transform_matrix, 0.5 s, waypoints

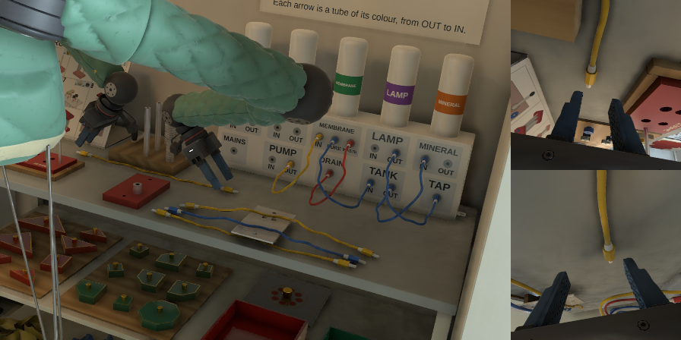R 646 135 881, 38 -52 -77, 80 60 0, 64. L 405 486 895, -31 48 -82, -84 -54 0, 32. Base. Camera -172 -1197 1535, 53 77 -37, 84 -53 9
right matrix: -0.458 0.802 0.382 0.646 0.613 0.597 -0.518 0.135 -0.643 -0.003 -0.766 0.881; gripper: 0.064
left matrix: 0.448 -0.839 -0.310 0.405 -0.691 -0.545 0.476 0.486 -0.568 0.002 -0.823 0.895; gripper: 0.032
base: 0.000 0.000 0.000

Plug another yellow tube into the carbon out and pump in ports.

right matrix: -0.450 0.809 0.377 0.644 0.619 0.587 -0.522 0.135 -0.644 -0.001 -0.765 0.857
left matrix: 0.542 -0.810 -0.223 0.413 -0.752 -0.587 0.301 0.494 -0.374 0.005 -0.927 0.867; gripper: 0.024
base: 0.000 0.000 -0.001
